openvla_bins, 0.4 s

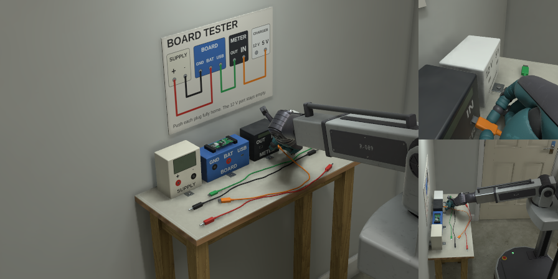R 216 30 2138, -39 54 75, 80 -22 57, 0, tips 18 36 104, 19 58 104, 7 33 70, -8 29 64, -18 31 57. Base. Camera 1041, -4 -89 -46

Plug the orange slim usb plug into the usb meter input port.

128 126 126 117 131 120 0 129 133 125 130 124 125 128 128 128 128 128 128 128 128 128 128 128 128
